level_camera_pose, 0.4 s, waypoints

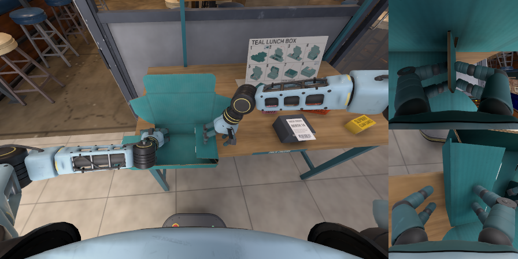R 86 490 302, -27 96 -1, -96 -27 -5, 70, tips 19 -43 129, 19 44 129, -19 44 129, -19 -43 129. L -170 531 362, -8 61 79, -100 -3 -8, 0, tips 19 8 108, 19 -8 108, -19 -5 108, -19 12 110. Base. Head 0 54. Camera 1355, 0 81 58, 100 0 0
R521623326473596499404473495070t500500500i500500500m500500500r500500500 L458633341492561579400497492000t500500500i500500500m500500500r500500500 B500500500 E500500

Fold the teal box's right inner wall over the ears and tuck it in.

R522623325475597499403475495068i500498501m500497500 L457627338493572569400498493060t500533515i500464516m500462516r500532515
